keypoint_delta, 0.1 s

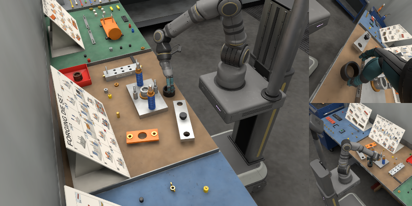R 26 770 933, 0 100 0, 9 0 -100, 72, tips 13 -3 104, 20 81 106, 6 82 106. Base. Camera 825, -4 69 73, 100 5 0

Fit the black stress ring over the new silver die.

R501526501499500504500500495t500500500i500500500m500500500 B500500500
